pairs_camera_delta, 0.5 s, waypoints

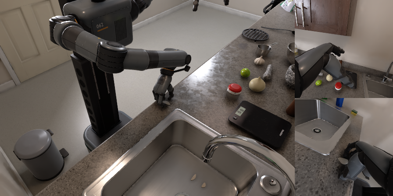R 91 24 978, 22 79 57, -68 55 -49, 18, tips 17 22 107, 26 70 108, 6 44 75, -13 40 67. L 244 -369 788, 15 98 -16, -93 19 30, 96, tips 17 13 122, 29 -106 123, 6 -107 125, -18 -107 121. Camera 1610, 0 -72 -70

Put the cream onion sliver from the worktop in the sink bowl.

R: position x=+0 y=+1 z=+2 rotation rx=+0.1 ry=-0.2 rz=+0.0 grip=-9 thumb thumb_x=+0 thumb_y=+5 thumb_z=+0 index index_x=+0 index_y=-8 index_z=+0 middle middle_x=+0 middle_y=+0 middle_z=+0 ring ring_x=+0 ring_y=+0 ring_z=+0 | L: position x=+1 y=+0 z=+0
